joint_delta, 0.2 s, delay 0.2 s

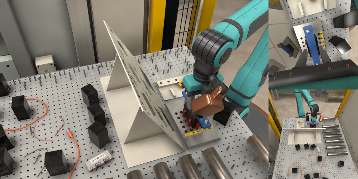R joints -7 -26 123 0 83 -66, 391 44 100, 0 1 -100, -96 28 0, 41. Base. Camera 857 377 726, -38 -58 -72, -83 55 0

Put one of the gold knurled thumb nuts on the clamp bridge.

R569463466501571602497 B500500500
